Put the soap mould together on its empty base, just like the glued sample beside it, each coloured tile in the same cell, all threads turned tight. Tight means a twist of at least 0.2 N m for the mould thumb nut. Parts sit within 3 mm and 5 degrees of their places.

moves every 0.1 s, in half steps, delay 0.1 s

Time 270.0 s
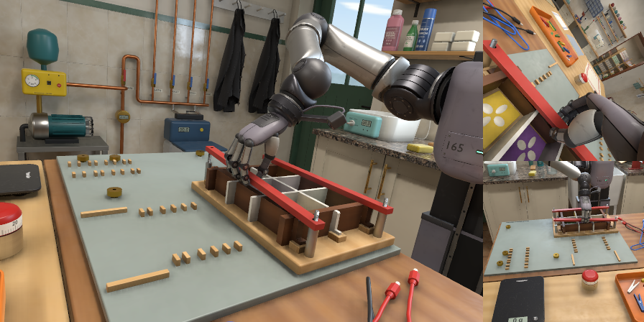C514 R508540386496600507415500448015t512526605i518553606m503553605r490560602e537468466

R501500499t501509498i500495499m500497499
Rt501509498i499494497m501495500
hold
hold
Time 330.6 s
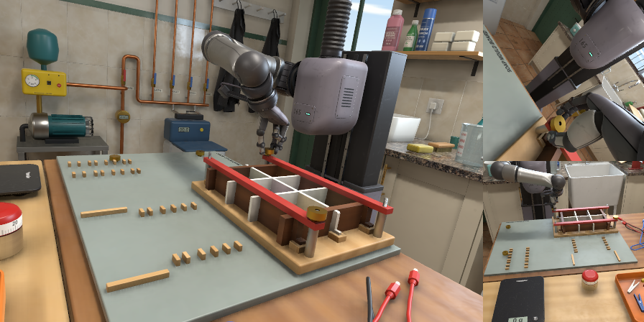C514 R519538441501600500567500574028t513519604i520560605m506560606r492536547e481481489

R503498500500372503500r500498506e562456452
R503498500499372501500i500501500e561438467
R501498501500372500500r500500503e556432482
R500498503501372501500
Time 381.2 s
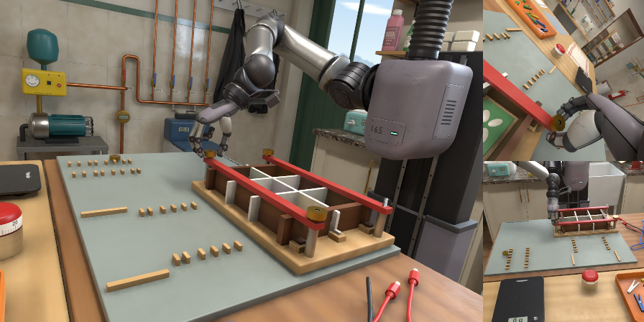C514 R486539420501600501412501452029t513518605i520560605m505560605r492534555e515466501

R500498497499456501500
hold
hold
hold
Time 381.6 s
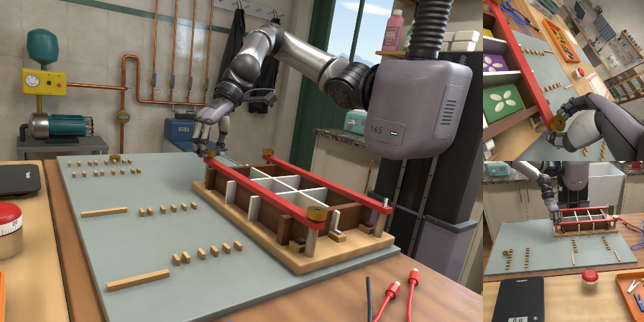C514 R486538420500600500436500423029t513518605i520560605m505560605r492534555e517469507

R500498500500502500500t500503500i500499500m500497500
R500498500500506500500t500506500i500490500m500495500
R501498499500514500500m500495500
R503500497500522500500t500505500i500501500m500495500
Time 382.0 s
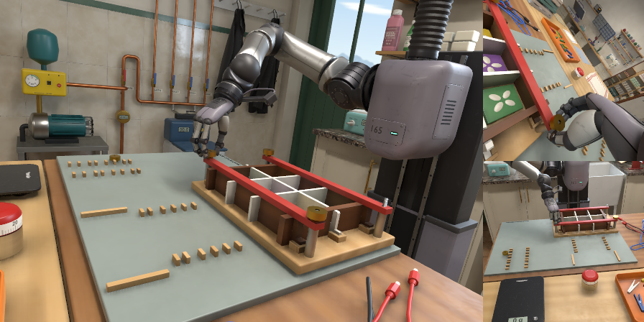C514 R486538420500600500434500425022t513522605i520557606m505556605r492534555e517469507

R504500499500542500500t500500499m500494500
R503500500500564500500t501510497i499493498m500496498
R501500499500590500500t503519494i499487497m500491495r500500498
R501500499501610501500t503525491i498484496m500488494
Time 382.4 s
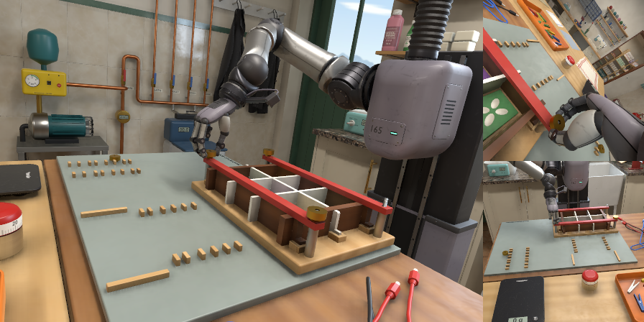C514 R486538420501600500415501447019t512523604i520556605m505555606r492534555e516467503

R501498499501620501500r500500498
R501498499501624501500t504524491r500500498
R501498499501626501500r500500498
R501498499501626501500t505525490r500500498
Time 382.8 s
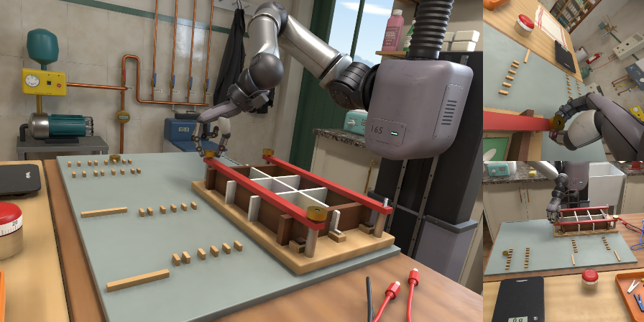C514 R486538420501600500402501518018t511524604i520554605m505553605r492534552e513460486

R501498499501624501500
R500498497501624501500t506525490r500500498
R499498499501624501500
R500498500500626500500
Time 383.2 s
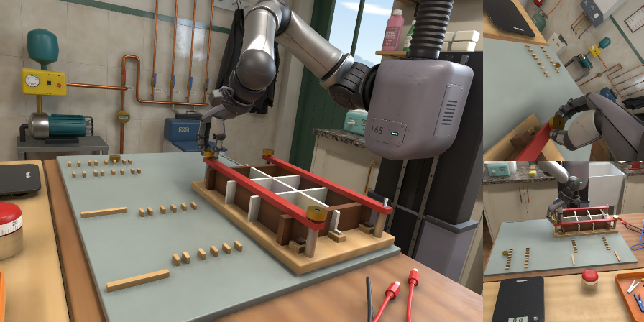C514 R487539420500600501442500582018t511524604i520554605m505553605r492534550e512460468

R500498500499626501500r500501498
R499500501499624501500
R499500501500624500500
R499498501500624500500
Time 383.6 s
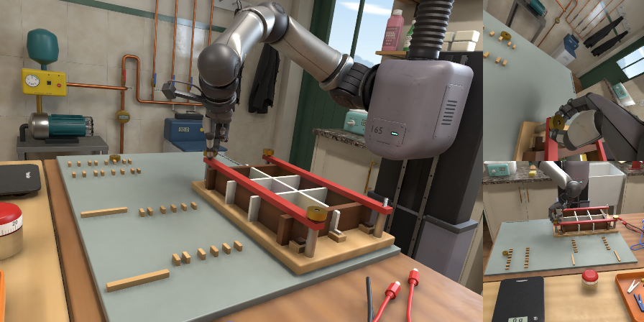C514 R487539419500600500516500599018t512524604i520554606m505553605r492535548e511466459

R497498503500626500500r500501499
R498500504500626500500
R498500504500626500500
R498500504500626500500
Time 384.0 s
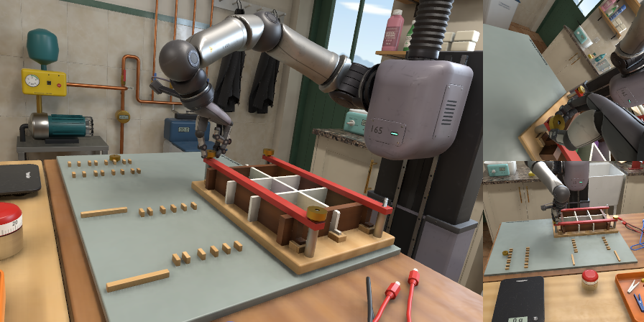C514 R487539419500600500581500559018t512524604i520554606m505553605r492536547e508471460

R500500506500626500500e485522588
R501500504499626501500e485536615
R501498504499626501500t507525490
R501498504499626501500e509520624
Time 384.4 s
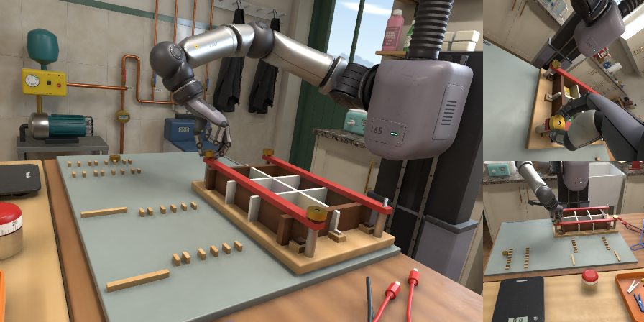C514 R486539419500600501599500486018t511523604i520554606m505553605r492536547e505475473

R501498504499626501500
R503498506499626501500
R503500506499626501500
R504498504497620500500
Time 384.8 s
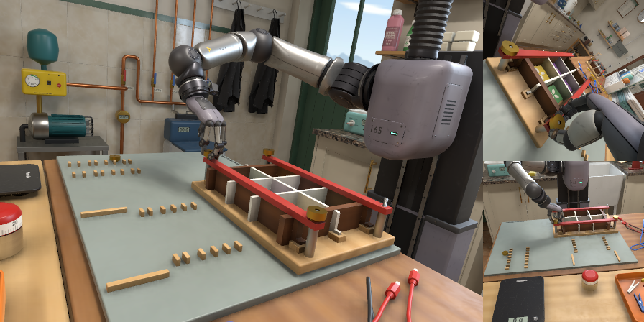C514 R486539419499600502561502421018t512524604i520555606m505553605r492536547e508476493

R505498503497582500500
R507498502497542500500t507524491i498485495
hold
R506498500499502501500
